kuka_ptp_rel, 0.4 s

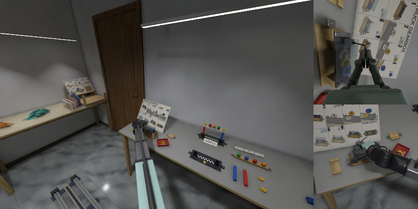R joints 43 90 129 129 -43 -40 138, 636 -681 132, 26 -84 -47, 18 -43 88, 2. Torso joints 506. Camera 5 92 771, 49 -77 -40, -84 -54 0

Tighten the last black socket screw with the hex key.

PTP_REL {A1 -3.21, A2 -0.03, A3 14.2, A4 14.2, A5 -9.66, A6 -13.11, A7 14.52}
GRIP(0.0)
